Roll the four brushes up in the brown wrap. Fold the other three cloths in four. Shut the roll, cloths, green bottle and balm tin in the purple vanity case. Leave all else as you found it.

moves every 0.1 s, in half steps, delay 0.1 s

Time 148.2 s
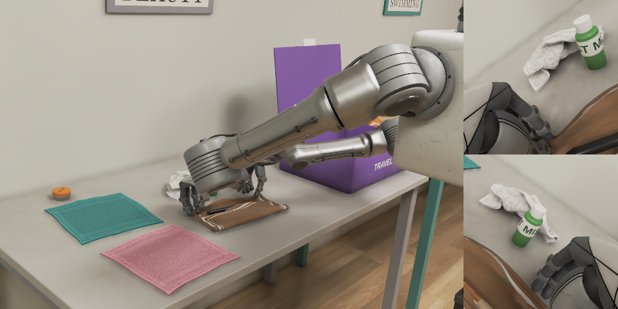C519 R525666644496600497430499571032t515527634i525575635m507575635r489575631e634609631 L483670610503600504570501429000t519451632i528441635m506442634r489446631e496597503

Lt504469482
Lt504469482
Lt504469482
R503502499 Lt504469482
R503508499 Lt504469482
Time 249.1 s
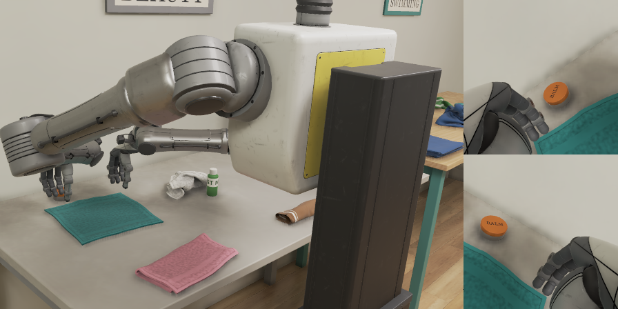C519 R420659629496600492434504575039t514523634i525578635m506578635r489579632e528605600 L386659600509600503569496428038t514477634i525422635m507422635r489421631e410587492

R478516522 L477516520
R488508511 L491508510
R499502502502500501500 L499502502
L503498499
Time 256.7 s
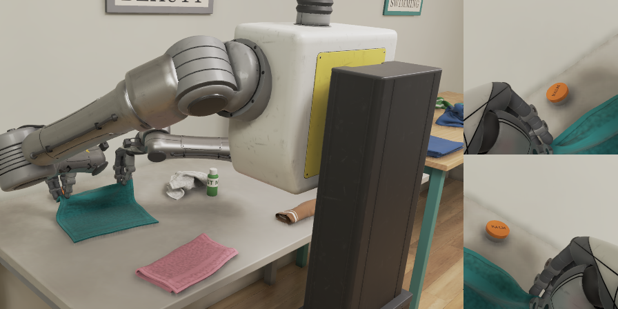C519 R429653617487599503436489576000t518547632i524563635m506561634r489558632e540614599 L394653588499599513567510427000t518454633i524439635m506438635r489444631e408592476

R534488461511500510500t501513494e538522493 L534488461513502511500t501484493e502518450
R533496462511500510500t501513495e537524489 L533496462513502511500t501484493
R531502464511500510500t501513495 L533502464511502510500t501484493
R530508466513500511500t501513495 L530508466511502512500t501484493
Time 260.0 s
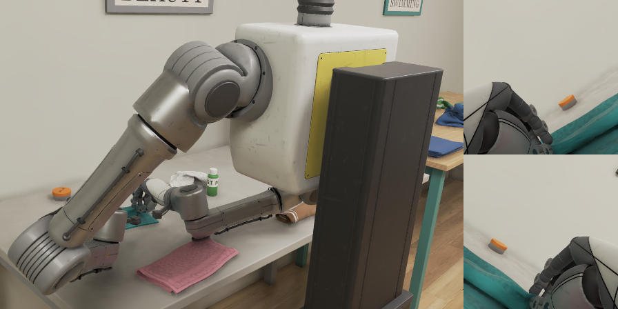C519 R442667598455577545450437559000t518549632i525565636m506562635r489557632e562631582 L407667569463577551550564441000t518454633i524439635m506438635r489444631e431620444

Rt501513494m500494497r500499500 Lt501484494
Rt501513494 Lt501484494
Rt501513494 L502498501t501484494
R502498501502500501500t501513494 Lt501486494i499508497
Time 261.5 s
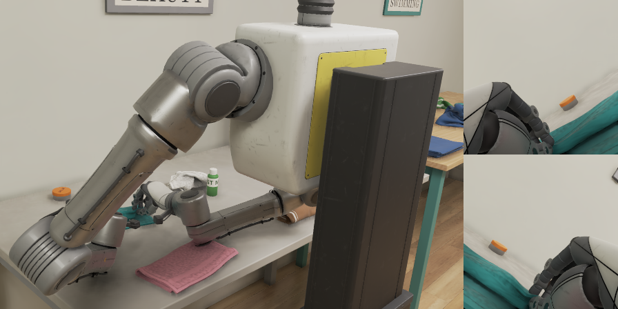C519 R443667596454576546450435558000t518549632i525564636m506562635r489556632e563632581 L406667569462577552550564442000t518452632i525444634m507439635r489446631e430619445

Rt501512495i498486495m500495498r500501500 L502496501t501487494i498507497m499506497r499499500
R503496499t500503499i499491497m500497499r500503500 Lt500496498i499502499m500503498r499496500
Rt498492502i500498499m500501500r500507500 L503496499t499506501i500496501m500499500r500492500
R502496501t498489502i500500499m500503500r500507500 L503496499t498511502i500493501m500497500r500491500
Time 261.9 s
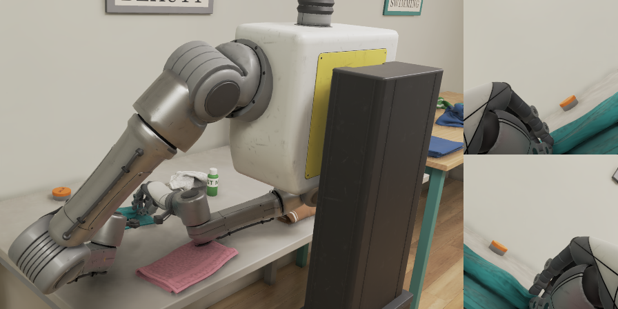C519 R443667596454576546450435558000t518547632i525564636m506562635r489559632e563632580 L406667569462577552550564442000t518453633i525442635m507439635r488442631e430619445

R504496501t498488502r500506500 L503494499t498511502i500494501r500494500
R504494499t498490501i500504500m500504500r500505500 L503494497t498509501i500492501m500495500r500495500
R505494497t499496500i500502500r500503500 L505496497t499503500i500497500m500498500r500498500
R506494496t499496500i500504500m500504500r500504500 L508496496t499504500i500496500m500495500r500495500
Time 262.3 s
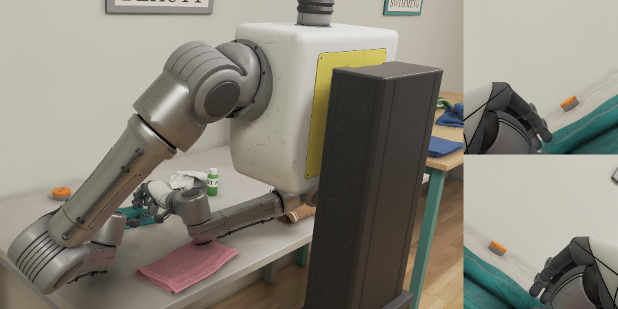C519 R444666596454576546450435558016t516534634i525566635m506566635r489567632e563632581 L407666568462577552550564442014t516465634i525434635m506435635r489434631e430619444

R508496494t500499500 L508496494t500502500i500499500m500498500r500498500
R509496492t500497500i500504500m500504500r500504500 L509496492t499504500i500496500m500495500r500495500
R512496489 L512496489i500498500m500498500r500498500
R515494486498500499500i500502500r500502500 L517494487t500503500i500497500m500497500r500497500
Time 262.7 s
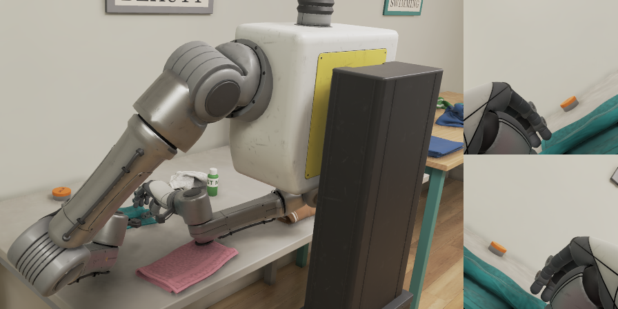C519 R445665594454576546450435558023t515531634i525570635m506570635r489571632e565632580 L408666567462577552550564442022t515468634i525430635m506430635r488430631e431620442

R521494482t500499500m500501500r500501500e511502497 L521494482498500499500
R524494476497500497500t500499500i500501500e514502496 L524494478496500499500
R524496478497500497500m500501500r500501500e515504494 L524494478497500497500t500501500i500499500m500499500r500499500
R520494483495500496500t500499500e513504494 L521494482495500496500
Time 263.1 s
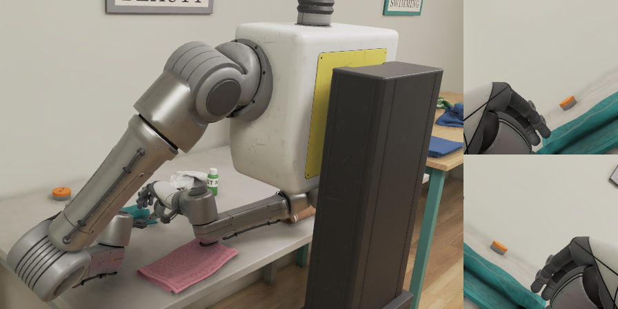C519 R449664590456578544449438559025t515530634i525571635m506571635r489572632e568633579 L413665563463578551551562441025t515470634i525429635m506429635r488428631e432619438

R514490490494500494500t500499500i500501500m500501500r500501500e507502498 L514490488494500494500t500501500i500499500m500499500r500499500
R509484499490500491500 L508482494490500491500
R506476506485498487500t500499500i500501500m500501500r500501500 L504474499485502489500t500502500i500498500m500498500r500498500
R507468511482498486500t500499500i500501500 L503466503482502486500i500499500
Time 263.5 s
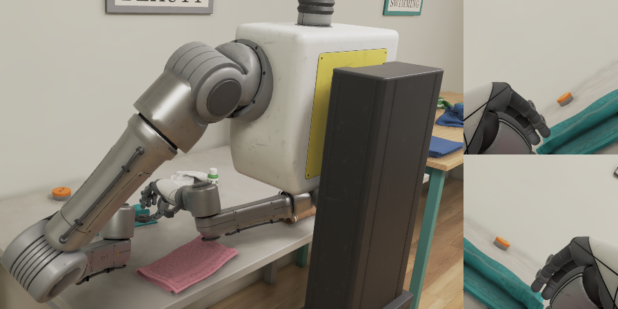C519 R451662589461584538445446563027t515530634i525572635m506572635r489573632e570633579 L414662561469584545554555436027t515471634i525428635m506428635r488427631e429617437

R510462514478496482500t500498500i500501500m500501500r500501500 L505462504479502481500t500502500i500498500m500498500r500498500
R510460514477496480500i500501500 L505460504477504480500e446452524
R510464514480496483500i500501500m500501500r500501500 L504462506478504482500t500501500m500499500r500499500e447452527
R509470511483498486500 L503470503482502486500t500501500i500499500e458460526
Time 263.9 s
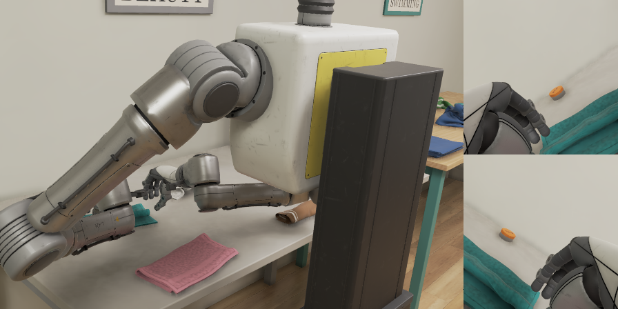C519 R453655591471593523437464569029t515528634i525573635m506573635r489574632e569631584 L416655561481593532559536428031t515473634i525426635m506426635r488425631e419608441

R506478506489498490500 L504478501489500490500
hold
hold
L502498501500500500500
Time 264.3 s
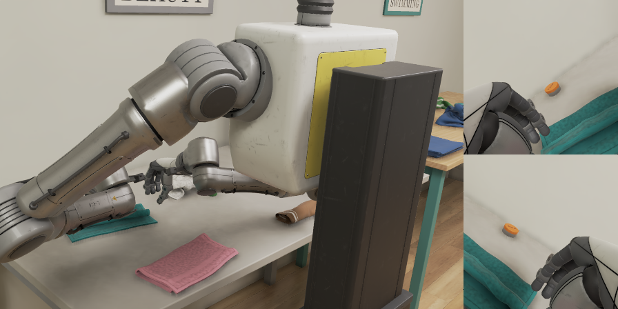C519 R454652592475595517435470570030t515528634i525574635m506574635r489574632e568630586 L416652561486595527560530426032t515473634i525425636m506425635r488425631e416605443

L502498501
hold
R497500503497502497500t500499500i500501500m500501500r500501500 L499500504495500496500t500501500i500499500m500499500r500499500
R487500506489502490500 L489500513490500491500
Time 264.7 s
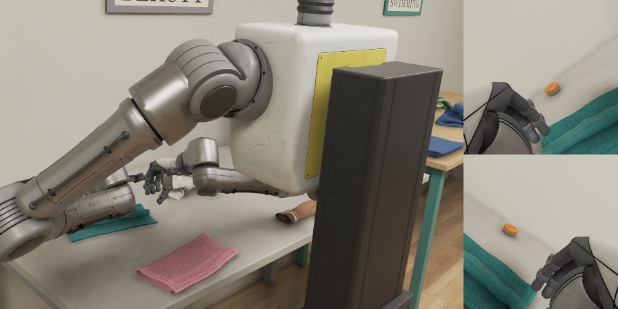C519 R454653592476596517435471570030t515528634i525574635m506574635r489574632e567630586 L416653562487596526560528426032t515473634i525425636m507425635r488425631e416605444

R475502511482504486500t500498500i500503500m500503500r500503500 L478502522484498484500t500502500i500498500m500498500r500498500
R468504515478506482500t500498500i500502500e441484512 L470504528479498481500
R463506515475506481500t499497500i500503500m500503500r500503500e435480512 L469506532475498479500t500503500i500498500m500497500r500497500
R463508515473506479500e432478509 L469508532476498477500m500498500
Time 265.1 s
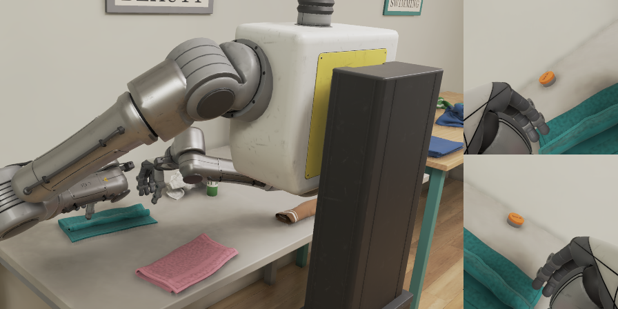C519 R448654595488599502435491576035t514525634i525576635m506577635r489577632e556627588 L410654567500599512564509424036t514475634i525423636m507423635r488422631e410598454

R466508514475506479500t499497500i500503500m500503500r500503500e432476507 L469508530476496477500t500503500i500498500m500498500r500498500
R470510514476506482500 L470508526477496480500
R475512511480504485500t500497500i500502500m500502500 L478510522480498483500t500502500i500498500m500498500r500498500
R484512510483502486500 L486512517483500486500
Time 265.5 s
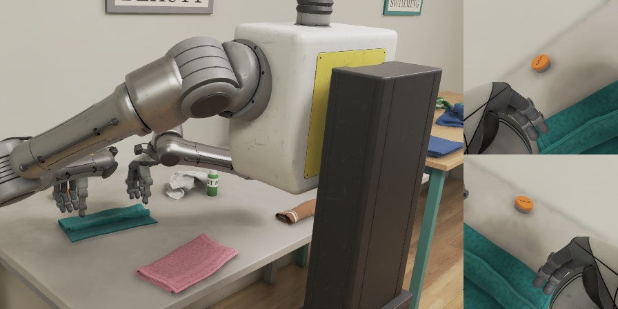C519 R441657597502599484439514578041t514522634i525579635m506580635r489580632e543622589 L405657572515599495565486425041t514478634i525421636m507421635r488420631e406591467

R492514506489502490500i500501500m500501500r500501500 L493514508489500490500t500501500
R499518502491502495500 L499518504492500493500i500499500
R503524499495500496500t500499500i500501500m500501500 L502522501495500496500t500501500m500499500r500499500
R503526499497500497500 L503524499496500499500e505504516
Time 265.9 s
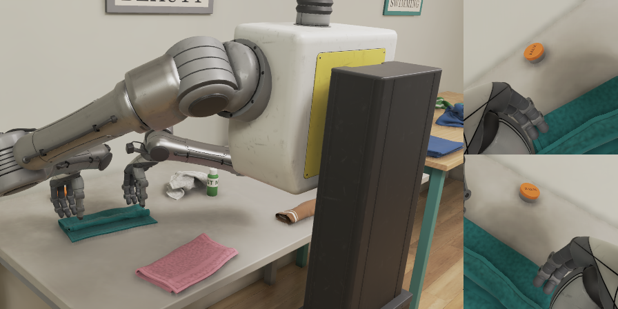C519 R440661597508597477440523577044t514521634i525580635m506581635r489581632e540621588 L404661573521597488564477426043t514479634i525419636m507419635r488419631e406591472

R503526499 L503524497497498497500
R504520499498500499500 L503518499
R505512497 L505512497
R508502494 L506504494
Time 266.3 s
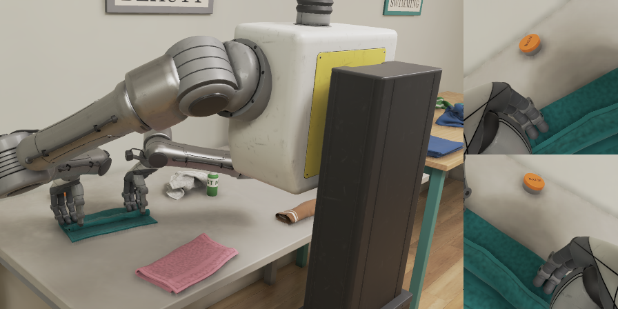C519 R441666597509597476441525577044t514521634i525581635m506581635r489581632e540622587 L404666573523597487564475427044t514479634i525419636m507419635r488418631e407592473

R512498489 L509500490
R513498485 L513498485
R516500484 L518498483
R516498484 L519498481
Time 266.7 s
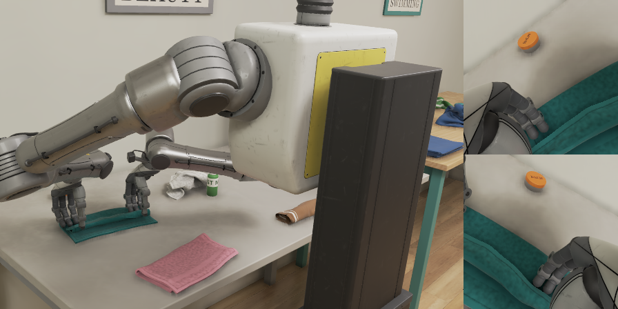C519 R443666594509597476441525577045t514521634i525581635m506581635r489581632e542623586 L406666570522597487564475427044t514479634i525419636m507419635r488418631e407592470

R518498483 L519498481
R520498477 L519498479
R523500474 L523498476
R526498473 L526498471
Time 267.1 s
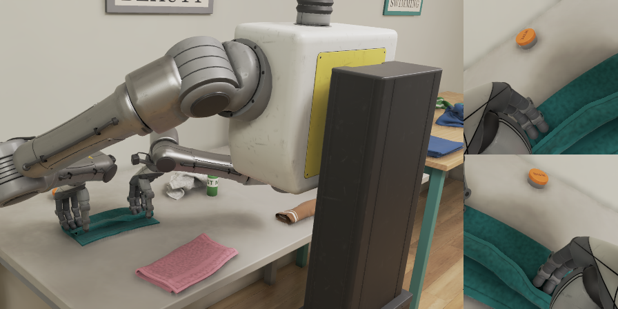C519 R446666590509597476441524577045t514521634i525581635m506581635r489581632e546626584 L410666566522597487564476427044t514479634i525419636m507419635r488418631e407593465

R526498471e516508497 L528498471
R526498471 L526498473
R523498476 L523500476
R519498481 L519498481e497496489
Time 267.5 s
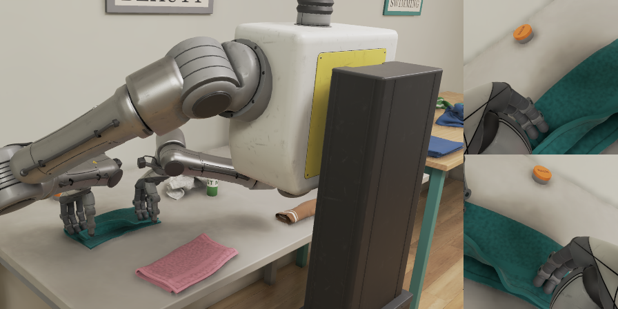C519 R451666584508597476441524577045t514521634i525581635m506581635r489581632e550628583 L415666560522597487564476427044t514479634i525419636m507419635r488418631e408595460

R517494487 L515494486500502500500
R515490494503498503500 L512488489503502503500
R517480499506496506500 L509480490506502506500
R520472502510496508500 L509470490510504509500
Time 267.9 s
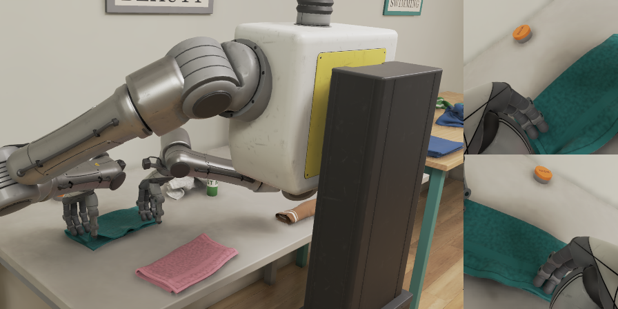C519 R454664582507597478439521576045t514521634i525581635m506581635r489581632e553629582 L417664557520597489564479426044t514479634i525419636m507419635r488418631e407594457

R523466506511494510500 L509466492511506510500
R523462507513494513500 L508464494513506511500
R520466509513494511500 L508466496513506511500
R516472507512494508500 L506470496511504510500
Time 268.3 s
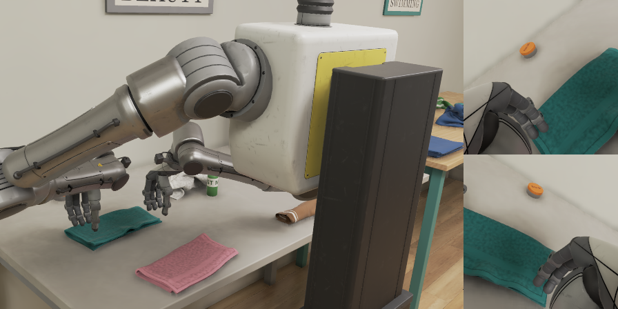C519 R458657584500599488435509575045t514521634i525581635m506581635r489581632e559629584 L418657556512599498562491422044t514479634i525419636m507419635r488418631e407593451

R511480506506496506500 L503480497506502506500
R506490502 L503490499
hold
hold
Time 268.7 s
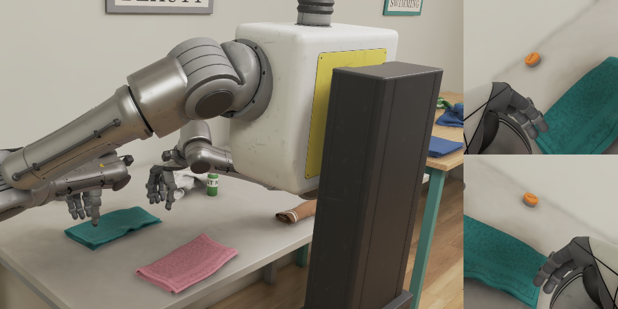C519 R459655585497600491433505574045t514521634i525581635m506581635r489581632e561629585 L418654556509600501561495421044t514479634i525419636m507419635r488418631e407593449

hold
R513496506 L505498504500506500500
R527494513502498501500 L506496508502514501500
R538494519502496501500e537494521 L508494513502520501500
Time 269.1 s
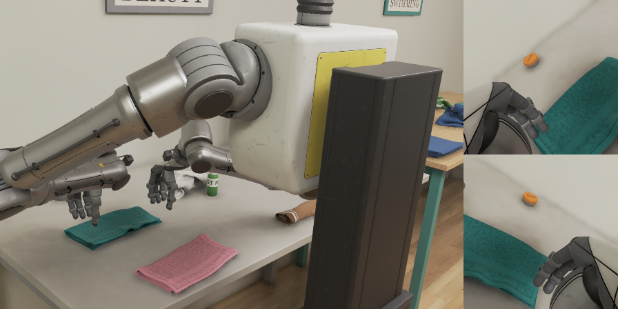C519 R462654586497600491433505574045t514521634i525581635m506581635r489581632e564629586 L418654557509600501558495418044t514479634i525419636m507419635r488418631e407593450

R543494522502496501500e543492524 L512494516500522500500
R548492526501494503500 L512494521500524500500
R551492529501494503500 L514494521500528500500
R556492529502494501500 L515492524500532500500e483472526
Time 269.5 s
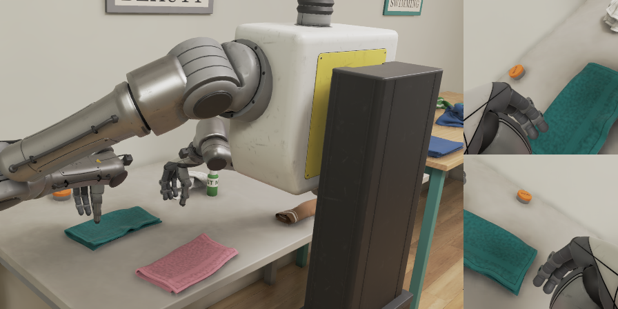C519 R471653592496600492430503571045t514521634i525581635m506581635r489581632e575627591 L420654561509600499542495409044t514479634i525419636m507419635r488418631e404589453

R556492529502494501500 L515494526500532500500e484470530
R555492531502492501500 L517494526501534498500
R555492531501492503500 L519494527501534498500
R554492528499494502500 L518494529500534500500
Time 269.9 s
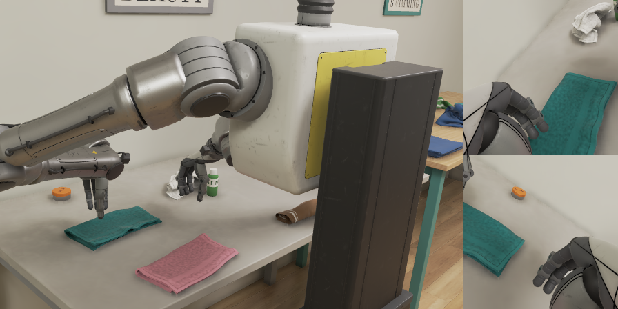C519 R482651598496600493426501567045t514521634i525581635m506581635r489581632e589624594 L424653567509600496518495402044t514479634i525419636m507419635r488418631e401583459

R550492527502494501500 L518496529500534500500
R543492524502494501500 L518496529500532500500
R539492521501494503500 L519496527500530500500
R536494518501494503500e543472516 L520498528500530500500
